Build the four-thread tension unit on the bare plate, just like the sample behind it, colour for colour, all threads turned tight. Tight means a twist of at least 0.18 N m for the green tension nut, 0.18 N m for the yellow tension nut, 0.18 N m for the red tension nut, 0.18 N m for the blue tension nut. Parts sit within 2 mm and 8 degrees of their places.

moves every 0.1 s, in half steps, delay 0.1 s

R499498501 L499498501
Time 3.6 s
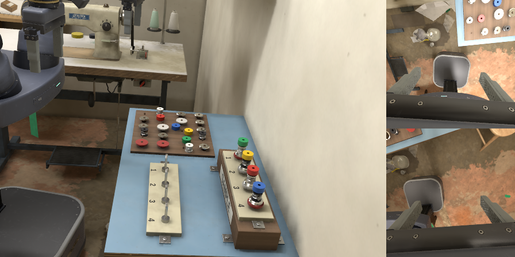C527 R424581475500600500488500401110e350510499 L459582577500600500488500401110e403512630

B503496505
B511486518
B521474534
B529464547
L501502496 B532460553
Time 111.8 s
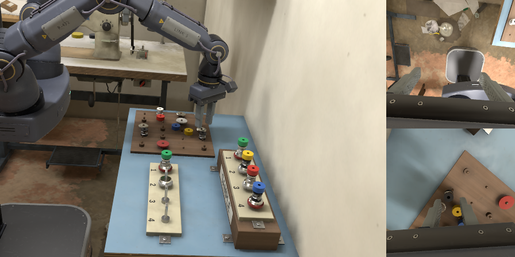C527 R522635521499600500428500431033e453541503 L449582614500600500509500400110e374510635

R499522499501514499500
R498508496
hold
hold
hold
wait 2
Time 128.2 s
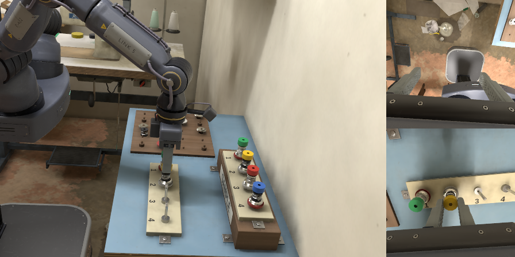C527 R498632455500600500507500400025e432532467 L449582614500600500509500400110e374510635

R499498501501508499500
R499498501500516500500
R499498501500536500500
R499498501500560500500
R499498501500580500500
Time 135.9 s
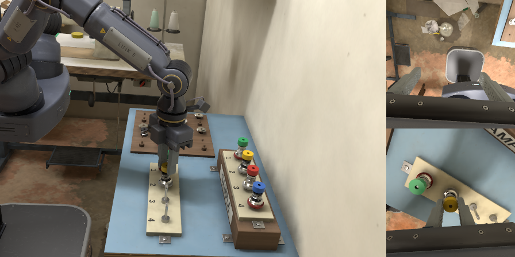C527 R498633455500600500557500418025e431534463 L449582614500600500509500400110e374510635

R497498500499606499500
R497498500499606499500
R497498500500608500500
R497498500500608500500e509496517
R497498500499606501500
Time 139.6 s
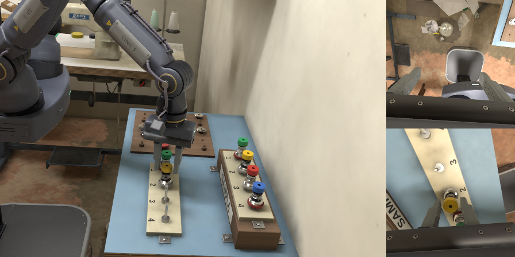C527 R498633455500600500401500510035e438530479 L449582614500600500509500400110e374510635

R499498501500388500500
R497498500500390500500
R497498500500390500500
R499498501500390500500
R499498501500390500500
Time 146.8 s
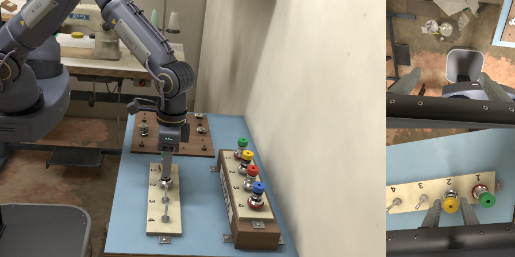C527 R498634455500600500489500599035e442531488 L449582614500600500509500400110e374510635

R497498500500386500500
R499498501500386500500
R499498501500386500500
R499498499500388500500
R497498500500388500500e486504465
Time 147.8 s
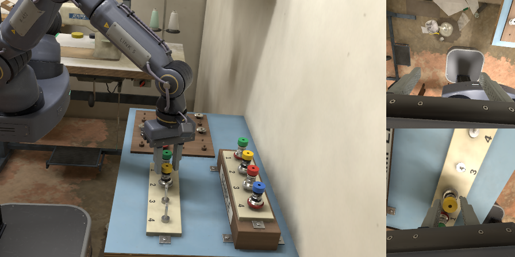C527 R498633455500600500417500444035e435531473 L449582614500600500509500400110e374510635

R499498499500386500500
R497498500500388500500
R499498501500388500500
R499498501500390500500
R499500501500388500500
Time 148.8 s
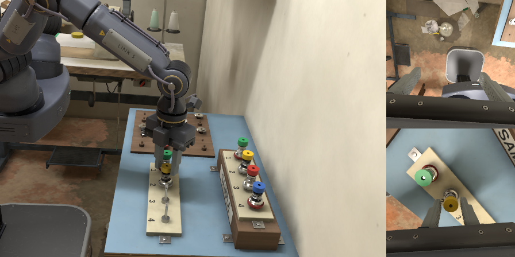C527 R498633455500600500584500446035e431535461 L449582614500600500509500400110e374510635

R499498501500386500500
R499500501501390501500e492518473
R499498501500386500500
R497498500500388500500
R497498500500394500500
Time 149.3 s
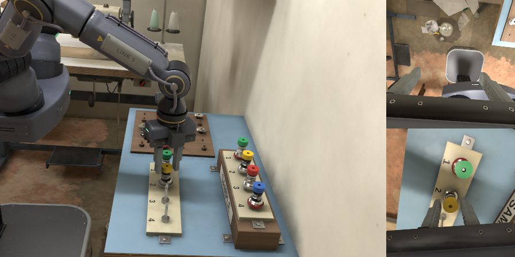C527 R498633455500600500584500554035e428539455 L449582614500600500509500400110e374510635

R499498501500414500500
R499498501500436500500
R499498501500466500500
R497498500500490500500
hold
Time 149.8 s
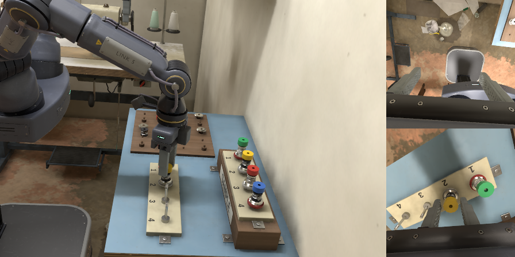C527 R498633454500600500530500595035e427541452 L449582614500600500509500400110e374510635

R499498501
R499498501500500500484
hold
R499498501501502499500
R499498501501508499500
R497498500499516499500
R497498500500536500500
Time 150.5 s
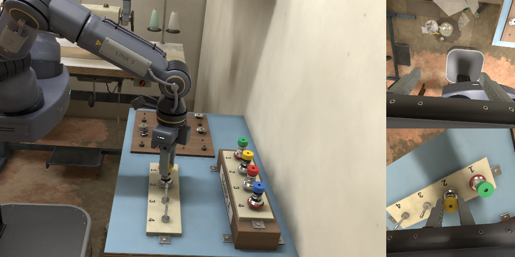C527 R498633455500600500532500595025e427541452 L449582614500600500509500400110e374510635

R497498500500560500500
R497498500500584500490
R497498500500600500500
R497498500500610500500
R497498500500610500500
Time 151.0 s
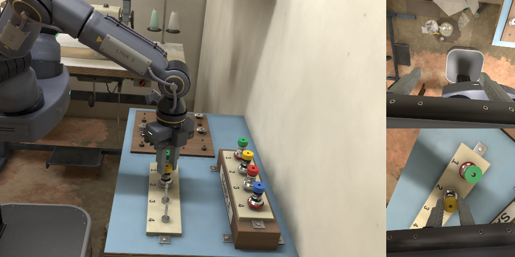C527 R498633455500600500575500567025e428539455 L449582614500600500509500400110e374510635

R497498500500610500500e508492515
R497498500500610500500
R497498500500610500500
R497498500500610500500
R497498500500612500500
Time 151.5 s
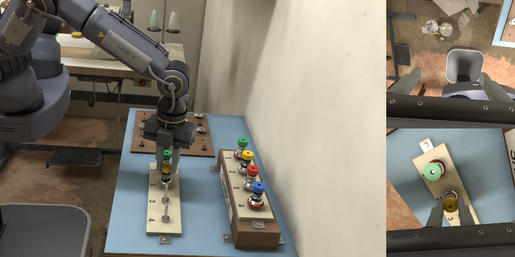C527 R498634455500600500593500463025e430536460 L449582614500600500509500400110e374510635

R497498500500610500500
R497498500500610500500
R497498500500610500500
R497498500500612500500
R497498500500612500500
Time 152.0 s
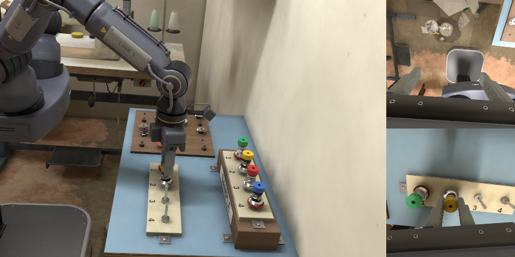C527 R498634455500600500517500401025e433533466 L449582614500600500509500400110e374510635

R497498500500608500500
R497498500500608500500
R497498500500610500500e508498518
R497498500500612500500
R497498500500610500500
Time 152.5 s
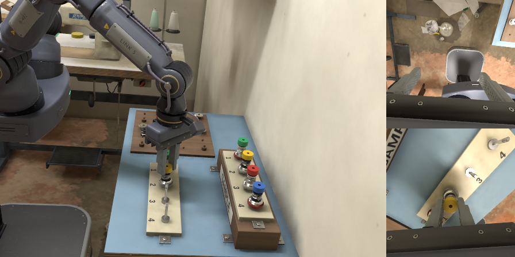C527 R498634455500600500431500427025e435531472 L449582614500600500509500400110e374510635

R497498500500610500500
R497498500500612500500
R497498500500610500500
R497498500500610500500
R497498500500608500500
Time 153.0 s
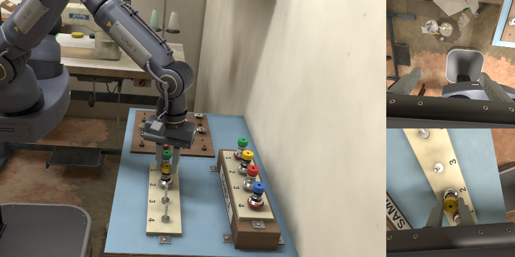C527 R498634455500600500402500522025e438531479 L449582614500600500509500400110e374510635

R497498500500612500500
R497498500500612500500
R497498500500610500500
R497498500500606500500
R497498500500586500500
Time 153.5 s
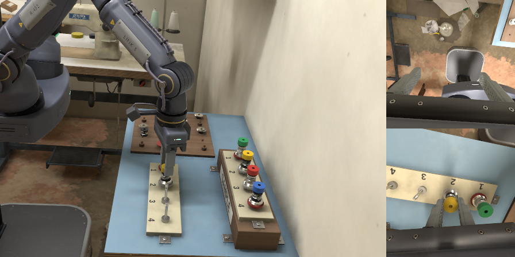C527 R498634455500600500467500595025e442531487 L449582614500600500509500400110e374510635

R497498500500562500500
R497498500500532500500
hold
hold
R497498500500498500511
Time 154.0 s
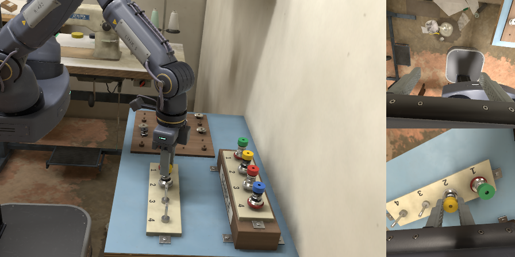C527 R498634455500600500525500597025e444532491 L449582614500600500509500400110e374510635

R497498500500494500500
R497498500500476500500
R497498500499454501500
R497498500499426501500e489496473
R499498501500402500500
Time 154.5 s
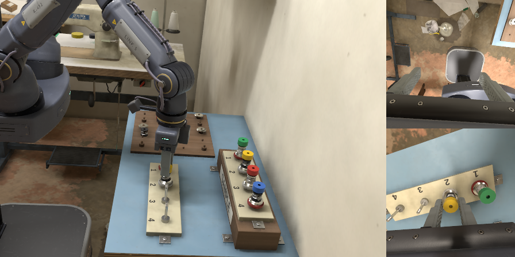C527 R498634455500600500513500599029e443531490 L449582614500600500509500400110e374510635

R500498500501390499500
R499498501500388500500
R499498501500392500500
R499498501500392500500
R497498500500390500500
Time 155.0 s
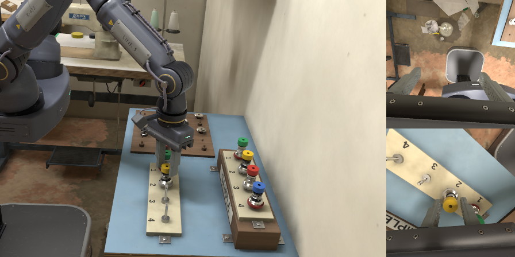C527 R498634455500600500422500562036e439530481 L449582614500600500509500400110e374510635

R497498500500390500500
R497498500500390500500
R499498501500390500500
R499498501500390500500
R497498500500390500500
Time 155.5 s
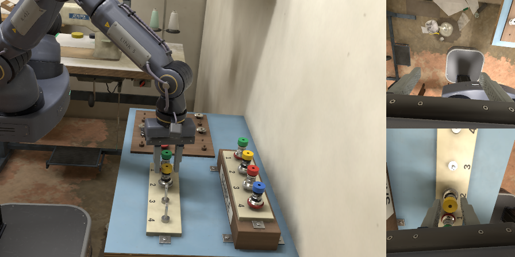C527 R498634455500600500406500467036e436531474 L449582614500600500509500400110e374510635

R497498500500390500500
R499498501499390501500
R500498500500390500500
R499500501500390500500
R497500500500392500500
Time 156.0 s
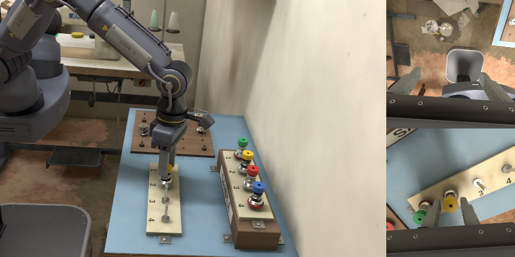C527 R498634455500600500480500402036e433532468 L449582614500600500509500400110e374510635

R497498500500388500500
R497498500500390500500
R499498501500390500500
R499498501500392500500
R499498501500388500500e492514473
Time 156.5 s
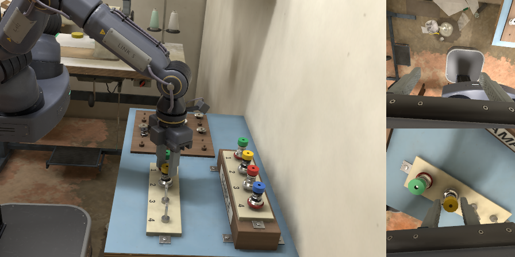C527 R498634455500600500572500431036e431535462 L449582614500600500509500400110e374510635

R497498500500388500500
R497498500500392500500
R499500501500390500500
R499500501500390500500
R499498501500390500500
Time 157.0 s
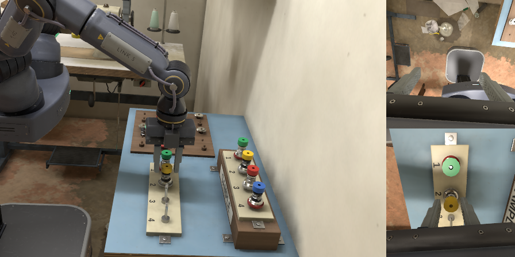C527 R498634454500600500599500515036e429538456 L449582614500600500509500400110e374510635

R499496501500394500500
R497498500501412499500
R497498500501436499500
R499498501500466500500
hold
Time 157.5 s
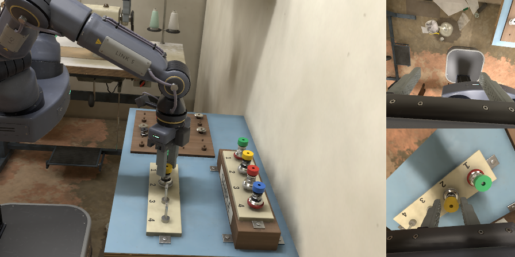C527 R498634454500600500549500587036e427541452 L449582614500600500509500400110e374510635

hold
R497498500500500500500
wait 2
R499498501499502499484
hold
R497498500500506500500
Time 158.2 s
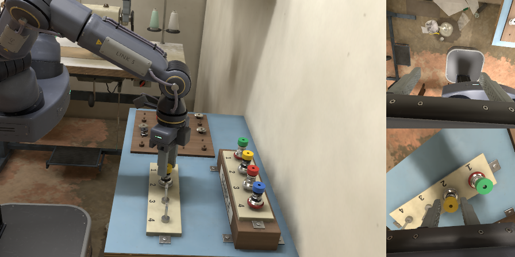C527 R498634454500600500541500591036e428541452 L449582614500600500509500400110e374510635

R497498500500516500500
R497498500500538500492
R497498500500560500500
R497498500500584500500
R497498500500602500504e505492513
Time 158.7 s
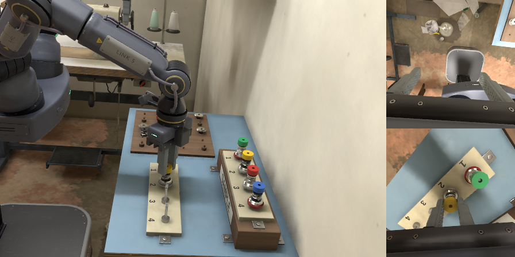C527 R498634455500600500563500577024e428540454 L449582614500600500509500400110e374510635

R497498500500610500500
R497498500500614500500
R497498500500612500500
R497498500500612500500
R497498500500610500500
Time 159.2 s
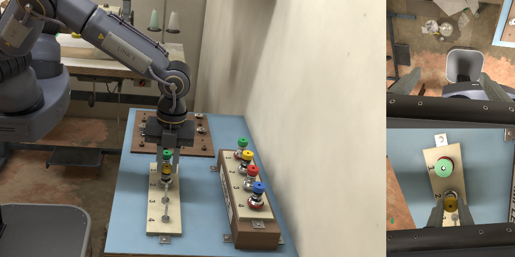C527 R498634455500600500600500499024e430537458 L449582614500600500509500400110e374510635

R497498500499610499500
R497498500500612500500
R497498500500612500500
R497498500500612500500
R497498500500612500500
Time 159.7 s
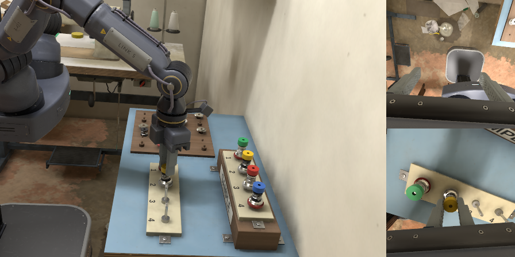C527 R498634455500600500541500409024e432534464 L449582614500600500509500400110e374510635

R497498500500614500500
R497498500500610500500
R497498500500600500500
R497498500500584500500e507498513
R497498500500570500500
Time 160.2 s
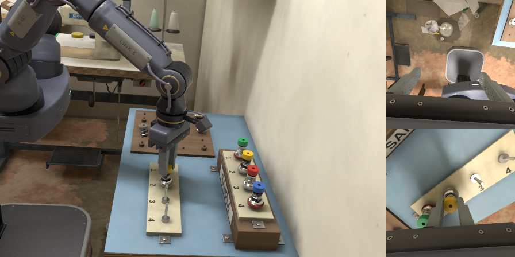C527 R498634455500600500453500412024e434532470 L449582614500600500509500400110e374510635

R497498500500556500500
R497498500500540500500
R497498500500528500500
hold
R497498500500506500500
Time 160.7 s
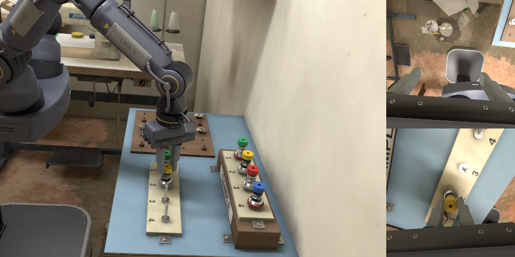C527 R498634455500600500414500449024e435531473 L449582614500600500509500400110e374510635

hold
hold
hold
R497498500500504500500
R497498500500516500500
R497498500500526500500
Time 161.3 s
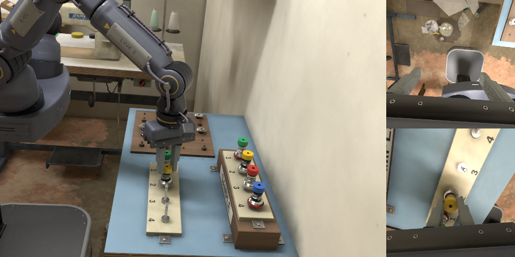C527 R498634455500600500413500451024e436531473 L449582614500600500509500400110e374510635

R497498500500520500500
hold
hold
R497498500500502500522
hold
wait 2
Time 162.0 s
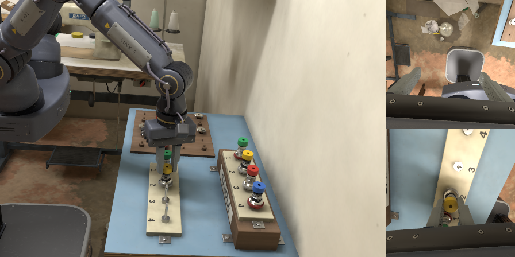C527 R498634455500600500408500462024e436531474 L449582614500600500509500400110e374510635

R499498501500502500500
hold
hold
R499486504
R499474510500498500500
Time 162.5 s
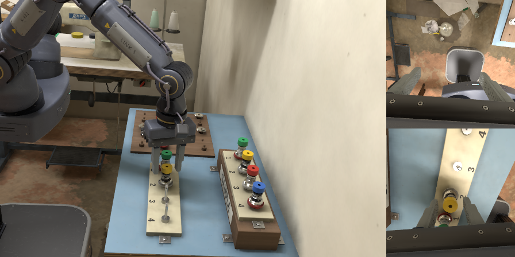C527 R498634454500600500407500463046e436531474 L449582614500600500509500400110e374510635

R501466528500490500500
R501468548500478500500
R503478566500470500500
R505490573500464500500
R505496582500460500500
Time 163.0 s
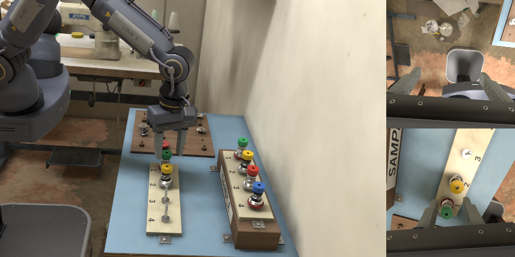C527 R499627464500600500413500450046e433527477 L449582614500600500509500400110e374510635

R505498579500462500500
R504498581500462500500
R504498578500462500500
R504498581500462500500
R505500579500462500500
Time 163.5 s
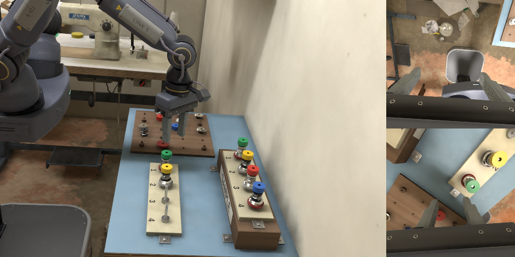C527 R501627485500600500437500423046e435526483 L449582614500600500509500400110e374510635

R504500581500462500500
R504498581500460500500
R504498581501460499500
R507498578501462499500
R505498579500462500500
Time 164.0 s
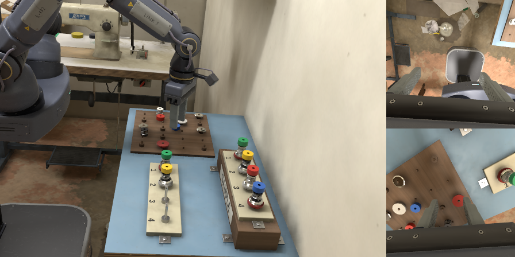C527 R502627507500600500468500405046e438526490 L449582614500600500509500400110e374510635

R505500579500462500500e522516523
R505500576500462500500
R505502576500462500500
R505506573500462500500
R503512566500462500500
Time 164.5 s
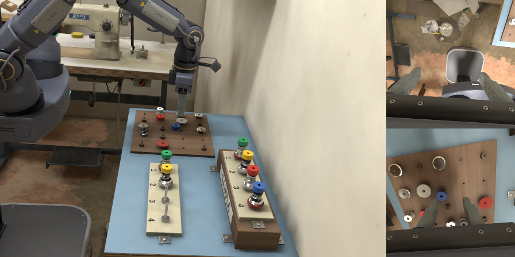C527 R504627526500600499500499400046e443530497 L449582614500600500509500400110e374510635

R503522558500462500500
R501530548501462499500
R501536531501462499500
R500538514500462500500
R499530504501468501500
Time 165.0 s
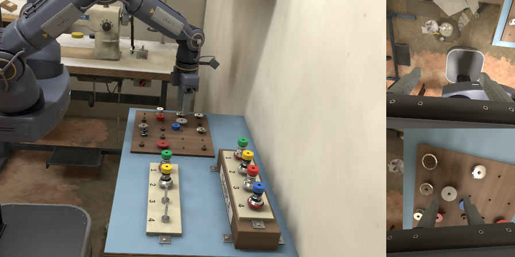C527 R505634542500600499539499408046e449536503 L449582615500600500509500400110e374510635

R497520500500474500500
R497510497500486500500
R499504499500494500500
hold
hold
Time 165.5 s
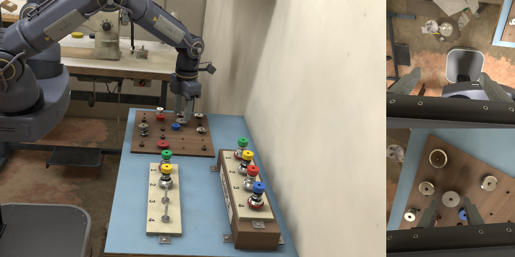C527 R506639543500600500556500417046e452539503 L449582614500600500509500400110e374510635

R499510499
R497520497
R497524497
R499520499
hold
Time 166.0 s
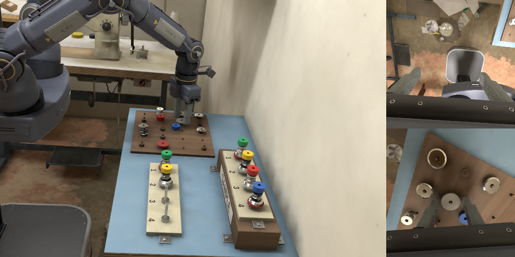C527 R505643542500600500556500417046e453541503 L449582614500600500509500400110e374510635

hold
hold
R497498500501500499484
hold
R499500499500500500500
